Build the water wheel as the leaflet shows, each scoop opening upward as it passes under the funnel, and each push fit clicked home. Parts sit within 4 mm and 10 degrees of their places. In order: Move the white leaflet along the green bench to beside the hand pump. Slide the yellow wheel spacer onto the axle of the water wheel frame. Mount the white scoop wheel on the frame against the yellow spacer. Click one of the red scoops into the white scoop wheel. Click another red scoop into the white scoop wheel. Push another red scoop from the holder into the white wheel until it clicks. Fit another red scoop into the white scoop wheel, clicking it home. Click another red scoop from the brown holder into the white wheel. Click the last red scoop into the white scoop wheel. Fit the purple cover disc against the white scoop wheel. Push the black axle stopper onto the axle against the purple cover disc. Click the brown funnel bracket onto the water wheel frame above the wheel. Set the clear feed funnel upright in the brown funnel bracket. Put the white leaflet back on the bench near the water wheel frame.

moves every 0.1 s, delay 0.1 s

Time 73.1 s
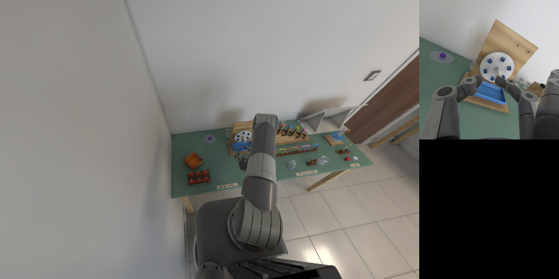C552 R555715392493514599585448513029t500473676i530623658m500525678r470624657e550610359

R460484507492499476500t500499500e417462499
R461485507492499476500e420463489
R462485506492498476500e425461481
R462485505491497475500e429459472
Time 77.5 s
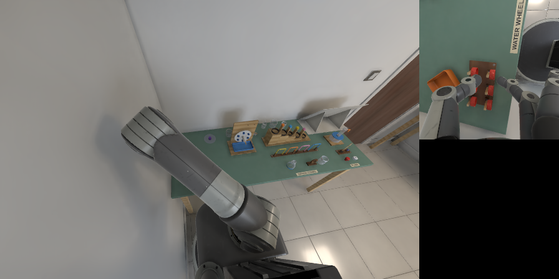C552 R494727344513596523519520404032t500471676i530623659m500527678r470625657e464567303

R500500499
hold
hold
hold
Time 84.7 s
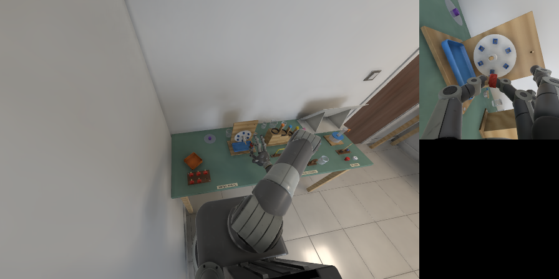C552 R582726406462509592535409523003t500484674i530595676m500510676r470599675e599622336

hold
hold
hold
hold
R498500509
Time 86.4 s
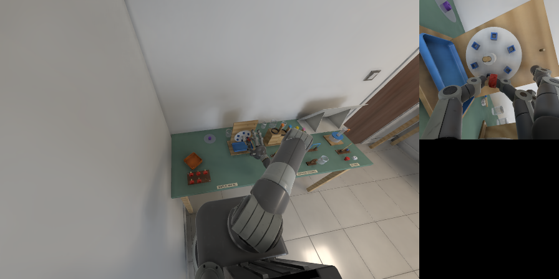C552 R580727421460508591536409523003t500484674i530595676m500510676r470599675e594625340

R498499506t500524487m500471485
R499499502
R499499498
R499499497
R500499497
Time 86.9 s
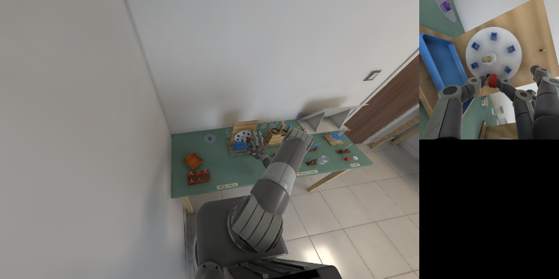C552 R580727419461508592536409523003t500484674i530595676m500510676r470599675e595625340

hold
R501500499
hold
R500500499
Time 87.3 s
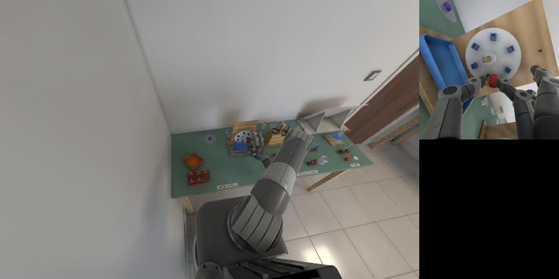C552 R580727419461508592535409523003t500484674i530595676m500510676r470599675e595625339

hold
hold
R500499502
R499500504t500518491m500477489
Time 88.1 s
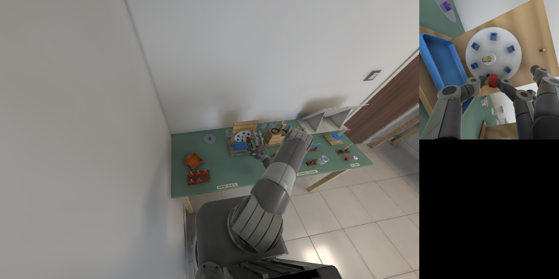C552 R580727420461508592535409523007t500482674i530595676m500512676r470599675e594625340

Rt500496500m500504500
Rt500492500i500514492m500511501r500512492
Rt500494501i500520489m500513502r500518488
Ri500520488m500514503r500519487
Rt500498501i500516489m500512503r500514490
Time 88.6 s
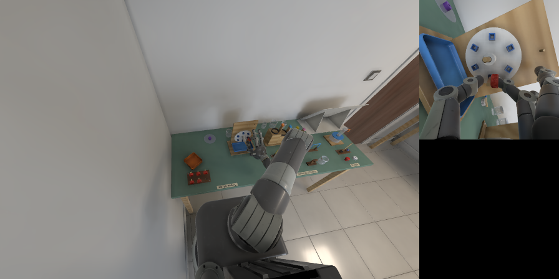C552 R580727420460508592535409523019t500476675i530606670m500518676r470609669e595625340

Rt500494501i500511492m500516503r500508493
R503500497i500507494m500516503r500505496
R507501492i500503497m500516503e501501499
R513503484i500503498m500513502e506502495
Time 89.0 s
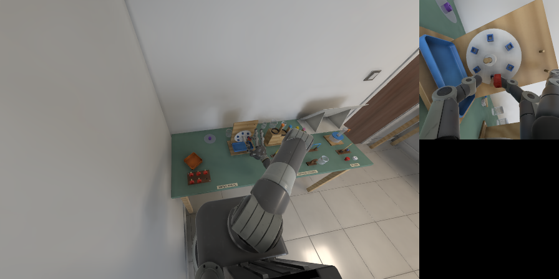C552 R580727418460508591535409523036t500471676i530622660m500530678r470624658e595625339

R517505477t500501500i500504497m500503500
R518506471500501499500t500508498i500501499m500484496r500498502
R515504470499501496500t500501500i500501499m500495499r500500499
R504498470498501487500m500495500
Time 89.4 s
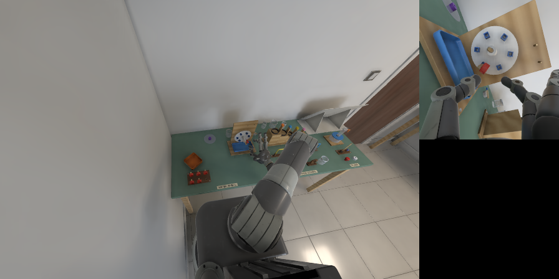C552 R587729408462509592534409523033t500473675i530623659m500530677r470624658e600625335

R490489472497501478500t500501500m500497500r500501499
R471481481495501472500t500511496i500499501m500481494r500499500e463448526
R454475491494500470500t500502500i500502498m500497500r500504496e443441533
R446474498493499470500t500496501i500503497m500503502r500505496e435440528
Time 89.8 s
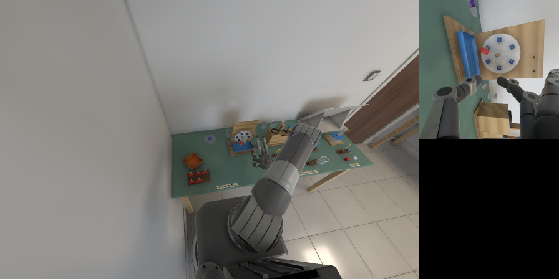C552 R583725398467523592508404527026t500475675i530622660m500524676r470620661e593611341

R446474500493498471500r500505496e433443519
R450477499493498473500i500504496r500505496
R454480499493497475500
R456482499493496477500t500499500
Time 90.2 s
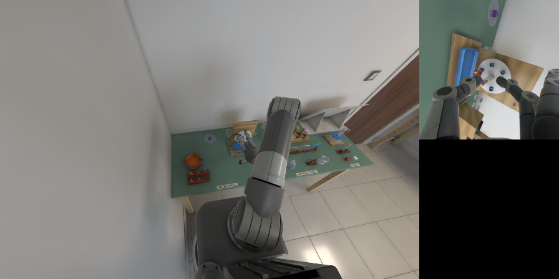C552 R558713397482546587462415537031t500472676i530622660m500526678r470624658e556582350

R459484498492496478500
R461485497492495479500r500502498
R462486496492495479500
R464487496492494480500
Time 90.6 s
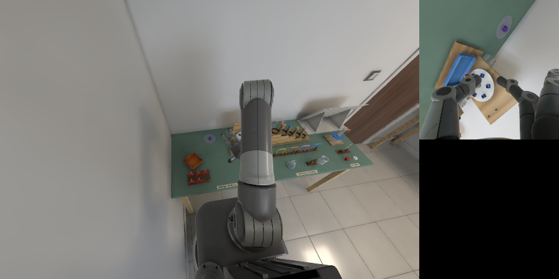C552 R542707396492559580434437541032t500471676i530622660m500526678r470623659e527567344

R465488495492493481500
R466489494491493481500r500503497
R468491493491493481500
R469492492491492482500
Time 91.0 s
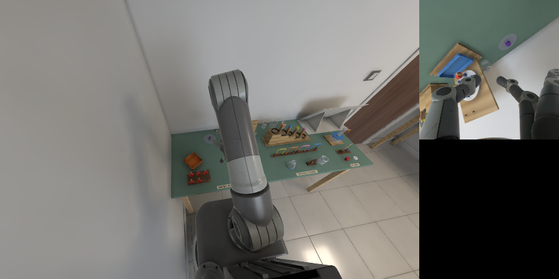C552 R529703393501568573417460539032t500471676i530622660m500527678r470622659e510559334

R471493492491492483500
R473493491490491483500
R473494490490490484500
R473496489490490485500
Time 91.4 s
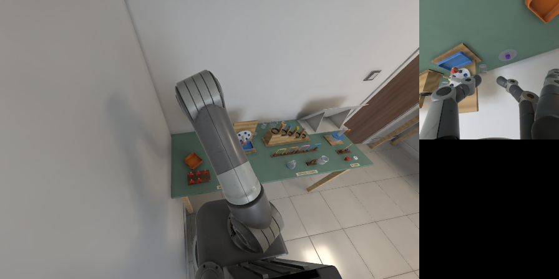C552 R516699389512577563405492529032t500471676i530622660m500527678r470622659e488553315

R473497488489489484500
R472497485488486483500
R471498482487484483500
R471500480485481482500
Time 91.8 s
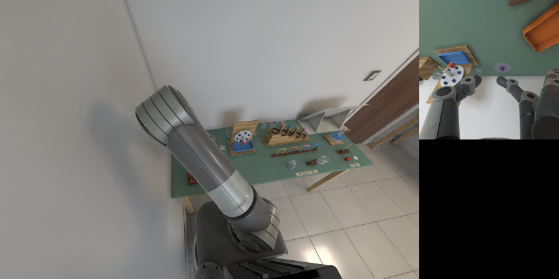C552 R504698382520583552402518508032t500471676i530622660m500527678r470622659e471556297

R471502477484478482500
R473505474484476484500
R477507472484475486500
R480510472484474487500
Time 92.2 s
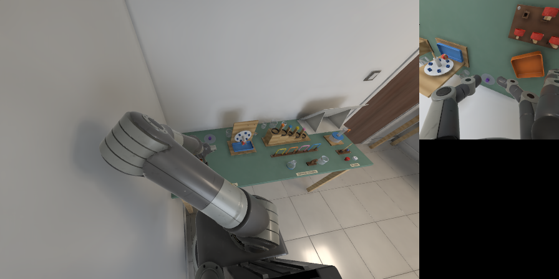C552 R494699373525587542411538474032t500471676i530622660m500527678r470622659e465558288

R482512471485473489500
R485515470486472491500
R488517470486471493500
R491519471487470494500
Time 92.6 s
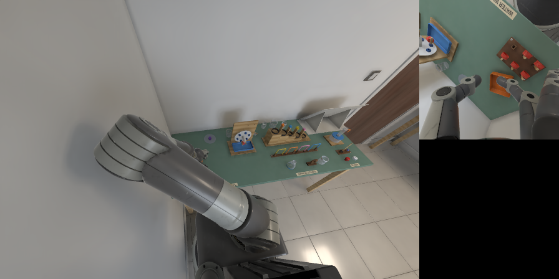C552 R485706358526591531443541428032t500471676i530622660m500527678r470622659e466557287

R492522473488469496500
R494525475489469497500
R497527477491470497500
R498527483493474498500
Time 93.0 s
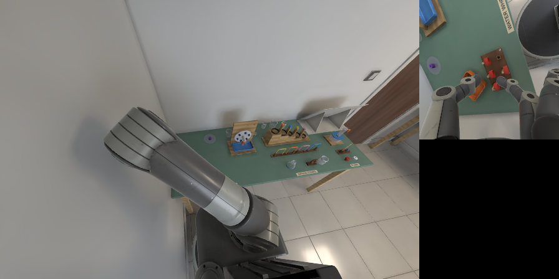C552 R482714347520594527481530407032t500471676i530622660m500527678r470622659e466558291

R499524488494479499500
R500518494495485499500
R501512498497491500500
R500507500499495500500
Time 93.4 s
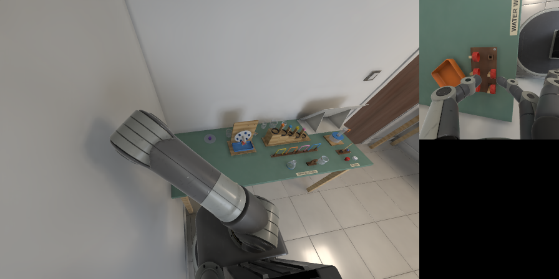C552 R481725341515596523515521403032t500471676i530622660m500527678r470622659e463565297

R500504500
R500502500500499500500
hold
hold
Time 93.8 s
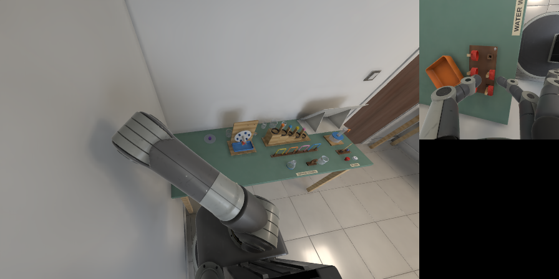C552 R481727341514596524519521404032t500471676i530622660m500527678r470622659e462566297

hold
hold
R499510501
R498520502501500500500
R498523502
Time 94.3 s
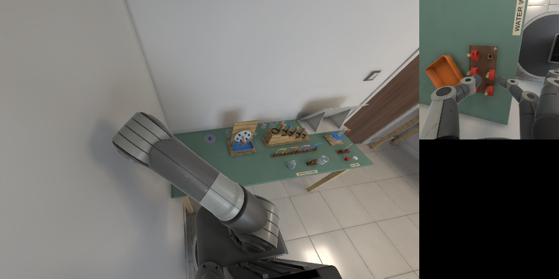C552 R481730342514596524519521404032t500471676i530622660m500527678r470622659e459571298

R499521502
R500515502
R500510501
R500506500
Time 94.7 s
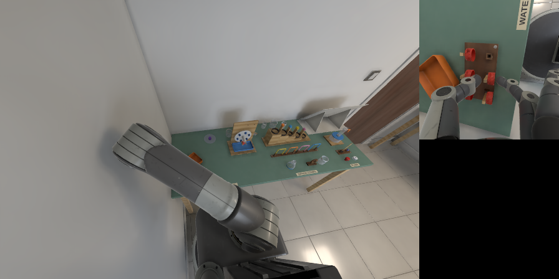C552 R481738343514596524519522404032t500471676i530622660m500527678r470622659e455578299

R500503500t500504500i500503497m500496500r500502498
Rm500495500
R500500501t500505500m500495500
Rt500504500m500495500r500503497
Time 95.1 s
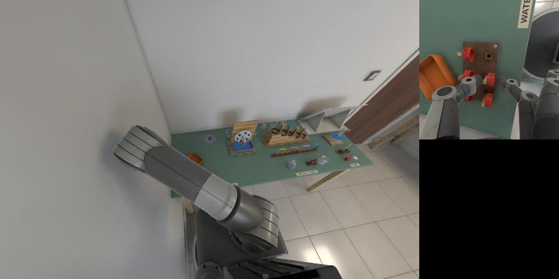C552 R481740343514596524519522404027t500473676i530621660m500524678r470621660e454579300

R500500501t500504500m500495500
R500499502t500504500m500495500
R500499502t500504500m500495500
Rt500504500m500495500
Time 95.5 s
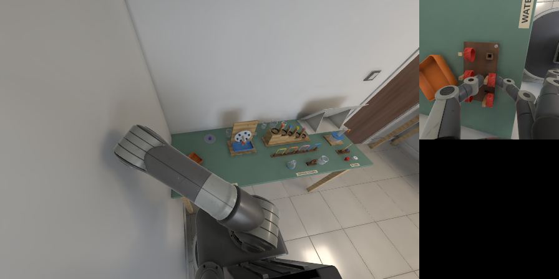C552 R481739343514596524519522404016t500479676i530621660m500517678r470621661e455579300

R500500501t500504500m500494500
Rt500503499m500493497
Rt500513495i500500499m500479490r500501499
Rt500522490i500497503m500468482r500497502
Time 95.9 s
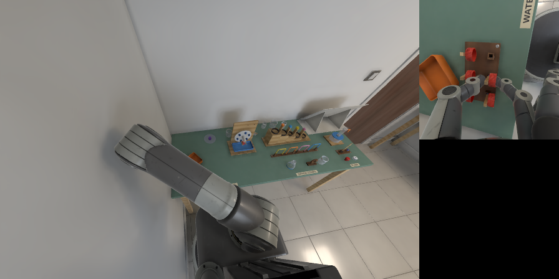C552 R480739344514596524519522404008t500481676i530621660m500512678r470621661e455579300

Rt500525487i500494505m500467480r500494505
Rt500525488i500494505m500467481r500493505
Ri500493505r500495503
Ri500494504r500496503
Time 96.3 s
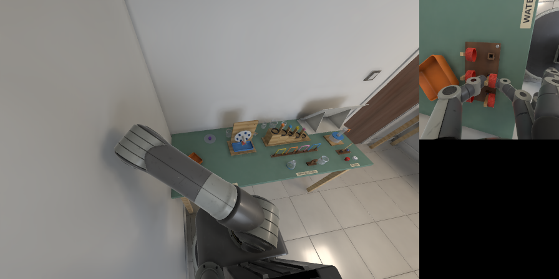C552 R480739344514596525519522404003t500483675i530614666m500510676r470612668e455579300

Ri500496503r500493504
R500498499i500495503
R500493499r500497502
R501487498i500498501r500495502
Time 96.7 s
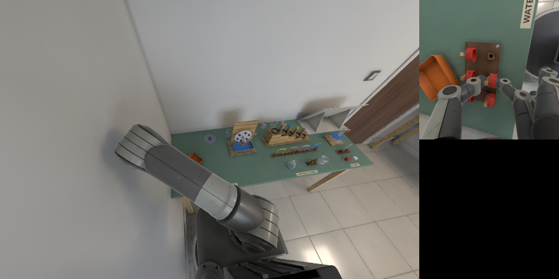C552 R480739344514596525519522404003t500483675i530608670m500510676r470605672e455579300

R501481498i500497501
R500477500i500496502r500497502
R500476500500502501500i500496502r500495502
R500476502501505501500i500495503
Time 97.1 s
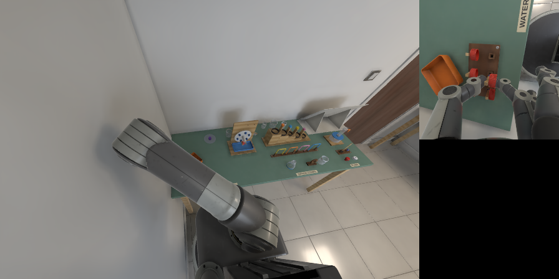C552 R481730343514596525519522404003t500483675i530603673m500510676r470601674e461568298

R503478505503512502500r500498501
R506481510504519503500r500498501
R511484518505525504500
R516485525507530505500
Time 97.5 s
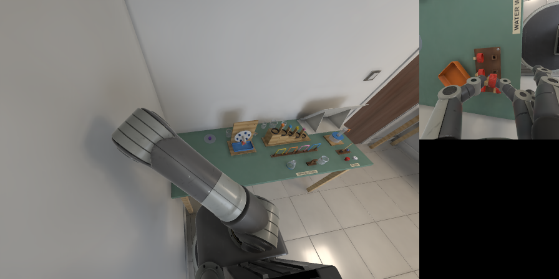C552 R483721347515595526496527404003t500483675i530598675m500510676r470597676e466561297

R521487528508532507500
R524490528508531507500
R526494529509530507500
R527496529510530508500
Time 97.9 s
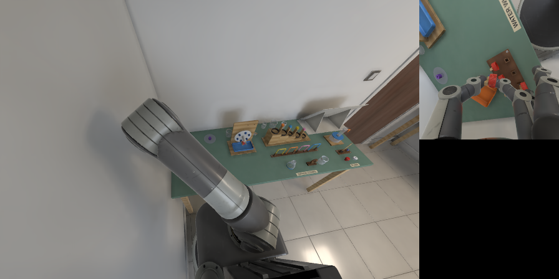C552 R492716359518594529450534420003t500483675i530598675m500510676r470595676e470560303

R529497526511529509500
R531498525511529510500i500500499m500468482
R533500524512528512500e523500528
R533501522512527513500t500525488i500499500e531498533
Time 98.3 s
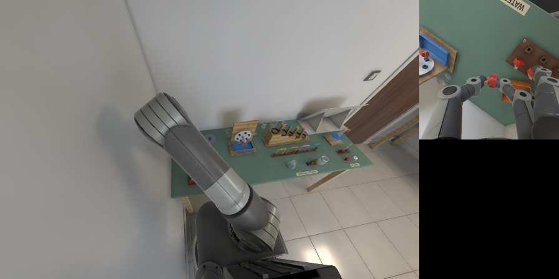C552 R503715369519592534420535452003t500483675i530598676m500510676r470595676e473561309

R535501520513526514500i500497501
R535502519513525515500
R536503517513524517500e546502535
R536504515514523519500e542507532
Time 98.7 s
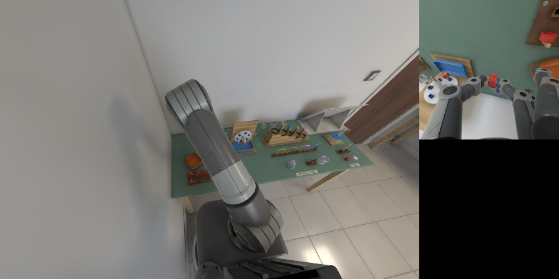C552 R518716379516588544402521495003t500484675i530595676m500510676r470595676e489560324

R534505512514522520500e539512530
R534506511514520522500e537516530
R532506509513517522500e541518529
R530507507511515521500e551518527
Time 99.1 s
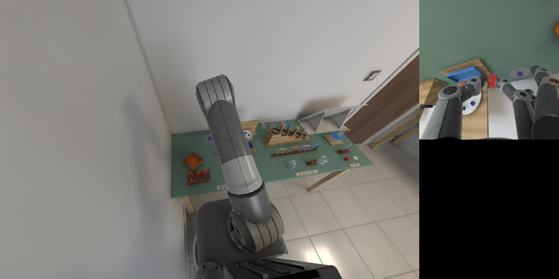C552 R535718386507580559407484533003t500484675i530595676m500510676r470595676e510567340

R529506506511514521500
R527506505511512521500
R527506505510511522500
R527507504510510523500
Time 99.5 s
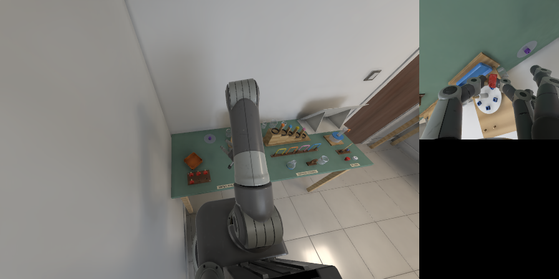C552 R548720389498571571426451546003t500484675i530595676m500510676r470595676e537575349

R527507503510510524500
R527508503510509526500
R528508503509508527500
R529509504509507529500
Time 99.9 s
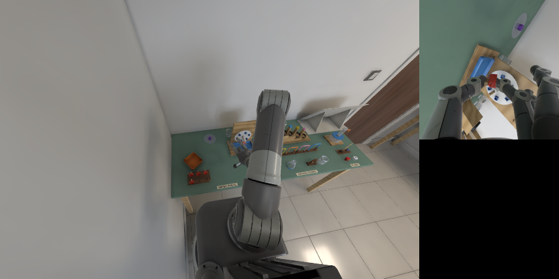C552 R560723391487557581458422547003t500484675i530595676m500510676r470595676e568587348

R528509504510506530500
R528509504509505531500
R527509506509503532500e554544472
R524509509508502533500e545547472
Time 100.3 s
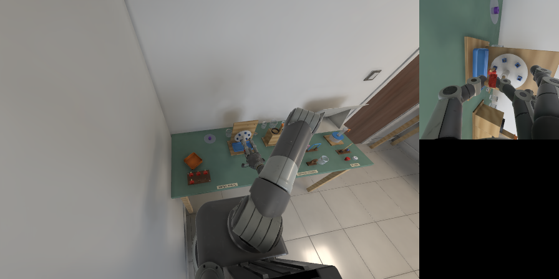C552 R570726393476539589496408540003t500484675i530595676m500510676r470595676e590600340

R520509512507500533500e539547470
R516507515507499530500t500525487m500468483e530547474
R511506518506498526500
R505504518504498520500
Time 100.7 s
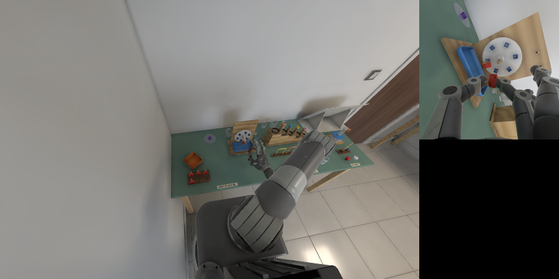C552 R580729400464512593545415528003t500484675i530595676m500510676r470595676e608624327

R500503514502498513500
R499501510501499507500
R499501506501500503500
R499501504500500501500
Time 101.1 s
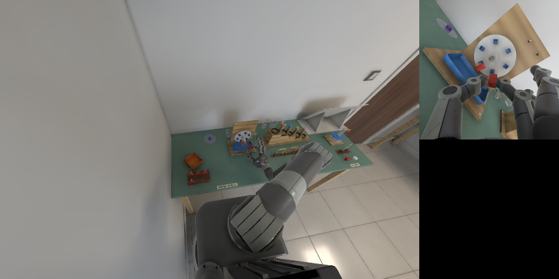C552 R581730405461502592559424527003t500484674i530595676m500510676r470595676e609631325

R499500502500500501500
hold
hold
hold
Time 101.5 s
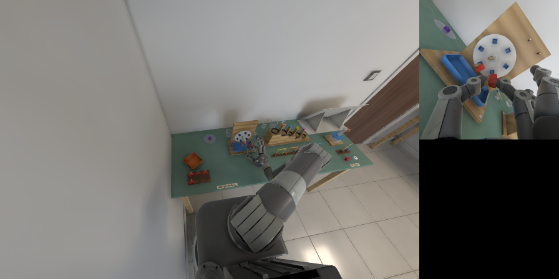C552 R581730406461501592560425527003t500484674i530595676m500510676r470595676e609632325

hold
R498500510499500500500
R497500519498500501500
R496500521
R497500518499500501500
